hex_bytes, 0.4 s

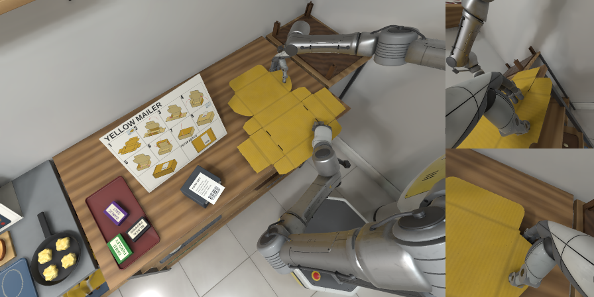R 235 882 795, 8 86 -50, -41 49 77, 59, tips 12 13 134, 25 88 136, 7 88 135, -11 89 131. L 375 896 467, 9 93 36, -20 37 -90, 47, tips 13 -20 134, 25 -83 136, 6 -83 135, -11 -83 131. Base. Camera 916, -4 90 43, 100 5 0

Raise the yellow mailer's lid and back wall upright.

7FD8068018008008006D580080080080080080080180480F8008008007FA7EA8274FC7F17F87E5800800800800800800800800800800800800800800800
